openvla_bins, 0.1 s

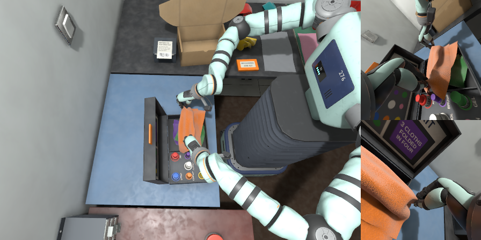R 12 -65 889, -5 38 92, -99 -11 -1, 0, tips 11 34 105, 19 41 105, 5 37 105. L 36 100 769, -11 24 96, 54 83 -15, 0, tips 11 -31 104, 18 -40 105, 4 -34 103. Base. Camera 870, 2 -39 -92

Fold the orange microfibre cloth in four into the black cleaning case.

130 127 123 128 127 126 0 128 128 128 128 128 128 128 128 128 130 129 125 128 128 128 1 128 128 128 128 128 128 128 128 128 128 128 128
